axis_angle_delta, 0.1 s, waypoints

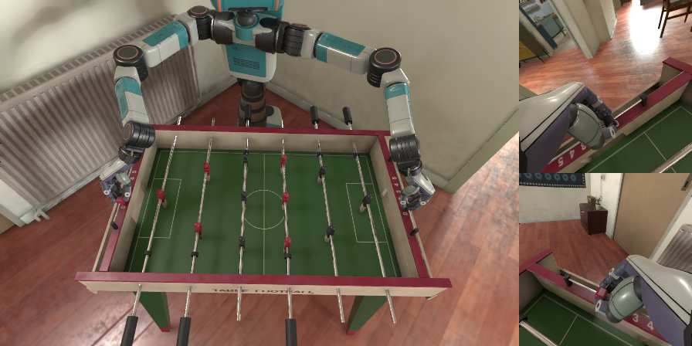R 803 -201 154, 45 25 -86, 34 -93 -9, 20, tips 16 30 121, 21 65 123, 4 65 123, -12 59 120, -28 62 108. L 569 685 155, 26 -7 -96, 16 -98 11, 20, tips 15 -31 122, 21 -66 123, 4 -65 123, -12 -60 120, -27 -62 108. Camera 1161 332 978, -57 -14 -81, -27 96 3

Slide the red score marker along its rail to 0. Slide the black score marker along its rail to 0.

right position: 2.8 0.8 -0.1; rotation: -0.10 -0.56 0.83 0.6; gripper: 0.5; thumb: 0.2 2.5 -1.0; index: -0.1 -1.4 -0.3; middle: 0.0 -0.9 -0.3; ring: 0.0 0.0 0.0; little: 0.0 0.1 0.0
left position: 2.7 0.7 -0.2; rotation: 0.22 -0.17 -0.96 0.9; gripper: 0.4; thumb: 0.3 -2.5 -1.1; index: -0.1 1.6 -0.5; middle: 0.0 0.8 -0.3; ring: 0.0 0.0 0.0; little: 0.0 0.0 0.0
